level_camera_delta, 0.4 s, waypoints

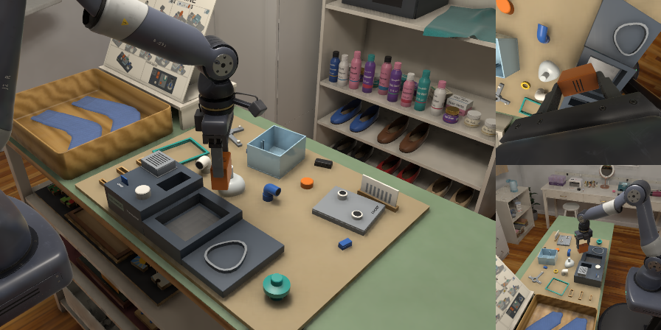R -64 557 849, 0 100 -1, -9 -1 -100, 68. Base. Camera 716, -1 56 83, 100 2 0

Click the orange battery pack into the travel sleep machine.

R416506531500561501490 B500500500
